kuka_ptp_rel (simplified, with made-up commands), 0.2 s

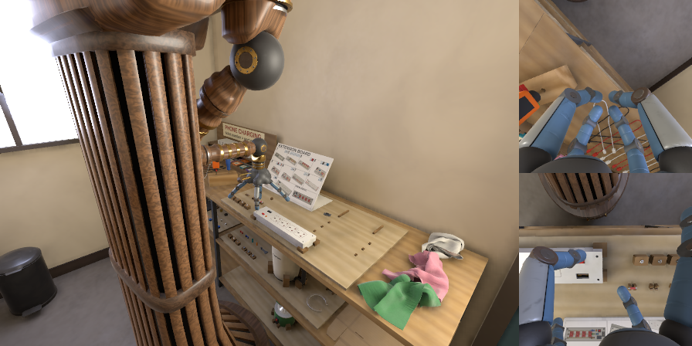R joints 75 -53 -70 110 -48 -87 -45, 437 49 94, 0 0 -100, 84 54 0, 88, tips 0 -60 179, 146 0 157, 0 47 178, -146 0 157. L joints 89 79 -117 94 76 -64 1, 495 653 130, 0 0 -100, -98 18 0, 24, tips 0 22 179, 21 0 179, 0 -21 179, -22 0 179. Torso joints 510. Camera -393 -626 677, 72 58 -37, 63 -78 0

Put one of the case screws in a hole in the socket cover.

R: PTP_REL {A1 -0.40, A2 1.63, A3 -2.63, A4 -2.41, A5 0.49, A6 -0.94, A7 3.81}
R: GRIP(67.2)
R: SET_thumb({thumb_x 0.0, thumb_y 9.1, thumb_z 0.0})
R: SET_middle({middle_x 0.0, middle_y -6.3, middle_z -6.8})
L: PTP_REL {A1 -0.03, A2 -0.07, A3 -0.05, A4 -0.08, A5 -0.06, A6 0.05, A7 0.00}
L: GRIP(23.7)
SET_torso({t1 1.0})
